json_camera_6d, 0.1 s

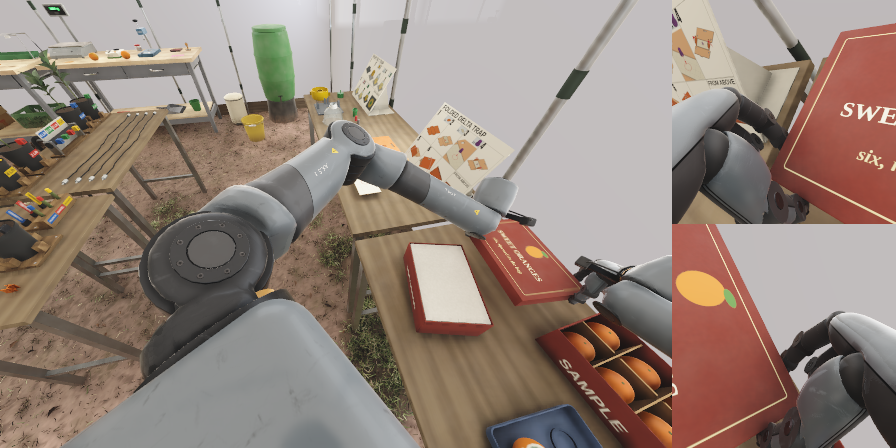R 596 162 552, 1 67 74, 72 -51 46, 28, tips 16 14 123, 26 72 125, 6 44 66, -13 41 59. L 418 7 693, 1 67 74, -50 65 -58, 22, tips 16 -19 123, 26 -70 125, 6 -44 66, -13 -41 59. Base. Head 48 48. Camera 642, 0 -67 -74
{"right": {"position": [0.596, 0.162, 0.552], "rotation": [-0.689, -0.529, 0.495, 0.724, -0.514, 0.459], "gripper": 0.028, "thumb": [0.016, 0.014, 0.123], "index": [0.026, 0.072, 0.125], "middle": [0.006, 0.044, 0.066], "ring": [-0.013, 0.041, 0.059]}, "left": {"position": [0.418, 0.007, 0.693], "rotation": [0.868, 0.360, -0.344, -0.497, 0.646, -0.579], "gripper": 0.022, "thumb": [0.016, -0.019, 0.123], "index": [0.026, -0.070, 0.125], "middle": [0.006, -0.044, 0.066], "ring": [-0.013, -0.041, 0.059]}, "base": [0.000, 0.000, 0.000], "head": [0.839, 0.835]}

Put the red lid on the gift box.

{"right": {"position": [0.553, 0.156, 0.528], "rotation": [-0.664, -0.551, 0.506, 0.748, -0.490, 0.447], "gripper": 0.013, "thumb": [0.018, 0.019, 0.123], "index": [0.026, 0.067, 0.124], "middle": [0.006, 0.044, 0.066], "ring": [-0.013, 0.041, 0.059]}, "left": {"position": [0.384, -0.001, 0.672], "rotation": [0.848, 0.384, -0.366, -0.530, 0.625, -0.573], "gripper": 0.007, "thumb": [0.018, -0.023, 0.123], "index": [0.025, -0.065, 0.124], "middle": [0.006, -0.045, 0.065], "ring": [-0.013, -0.042, 0.058]}, "base": [0.000, 0.000, 0.000], "head": [0.838, 0.835]}
